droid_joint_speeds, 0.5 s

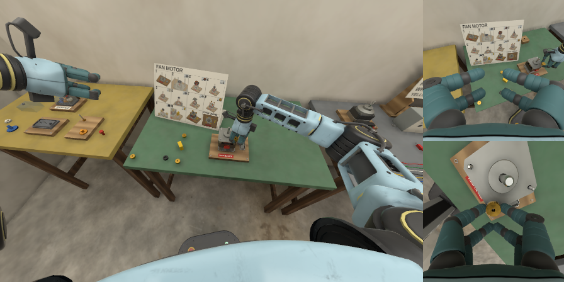R joints 62 44 -68 97 -109 95 -88, 491 -201 939, 0 -1 -100, 72 -69 0, 19, tips 18 -18 130, 19 18 131, -19 6 127, -19 -7 127. L joints 44 48 -5 120 -106 88 -85, 524 224 1237, 67 -47 -57, -58 -82 0, 24, tips 19 20 109, 19 -20 109, -19 -20 109, -19 20 109. Torso joints 749. Base. Camera 128 -13 1442, 60 -10 -79, -17 -99 0

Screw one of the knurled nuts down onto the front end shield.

[-0.13, -0.15, 0.17, -0.02, -0.13, 0.11, 2.12, 0.96, 0.000, -0.004, 0.004, 0.000, 0.005, 0.004, 0.000, 0.006, 0.003, 0.000, -0.005, 0.004, 0.00, 0.00, 0.00, 0.00, 0.00, 0.00, 0.00, 0.79, 0.000, 0.000, 0.000, 0.000, 0.000, 0.000, 0.000, 0.000, 0.000, 0.000, 0.000, 0.000, 0.000, 0.000, 0.000, 0.000]
